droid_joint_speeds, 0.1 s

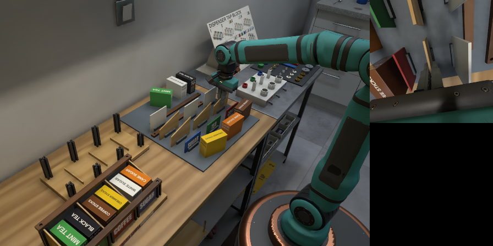R joints 8 -5 118 0 67 81, 569 -75 58, 0 0 -100, 100 1 0, 3. Camera 20 881 780, 48 -62 -62, -77 -64 5

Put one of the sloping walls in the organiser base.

[0.00, -0.09, -0.21, 0.00, 0.30, 0.00, 1.00]
